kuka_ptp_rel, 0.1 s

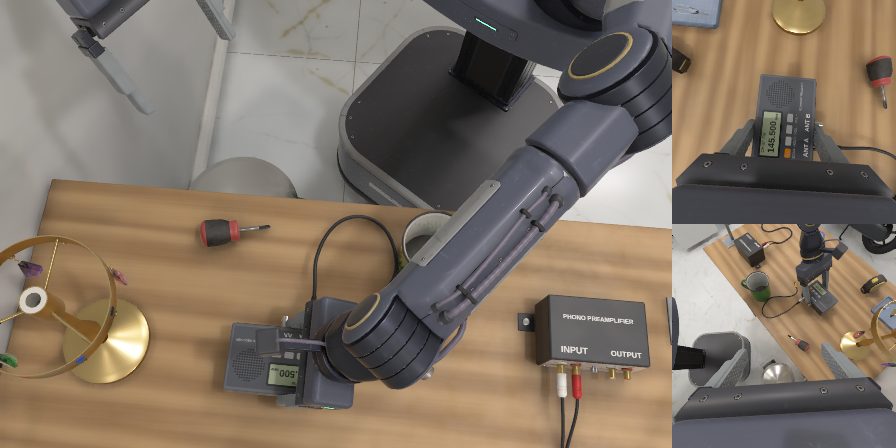R joints -10 45 -5 51 18 83 93, 611 -79 279, 1 56 -83, 100 1 2, 106. L joints 8 74 17 30 -14 62 -58, 746 167 50, 26 -37 -89, -82 -57 0, 80. Torso joints 491. Camera 803 275 815, -28 -22 -94, -64 77 1

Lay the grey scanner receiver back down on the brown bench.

L: PTP_REL {A1 0.13, A2 0.37, A3 0.00, A4 -0.05, A5 0.00, A6 -0.31, A7 -0.17}
L: GRIP(69.9)
